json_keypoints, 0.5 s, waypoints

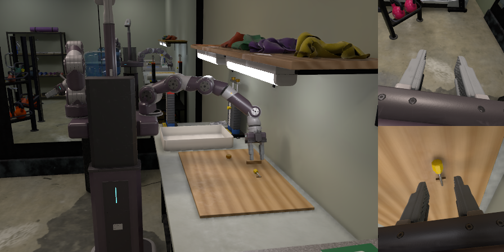R -253 -686 90, -38 1 -93, 0 -100 -2, 41. L 458 421 305, 23 85 -48, 96 -27 -1, 46. Base. Camera -1709 -128 662, 95 -15 -26, -15 -99 0
{"right": {"points": [-207.7, -687.9, 201.6, -253.0, -655.7, 90.9, -252.7, -717.0, 89.9]}, "left": {"points": [430.4, 318.8, 362.5, 489.9, 411.6, 304.6, 425.9, 429.4, 305.6]}, "base": [0.0, 0.0, 0.000]}

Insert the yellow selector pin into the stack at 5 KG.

{"right": {"points": [-212.8, -691.0, 169.6, -259.3, -659.4, 59.3, -259.1, -720.7, 58.6]}, "left": {"points": [431.1, 319.5, 362.1, 491.1, 411.8, 303.9, 427.2, 430.1, 304.9]}, "base": [-0.6, -0.3, 0.001]}
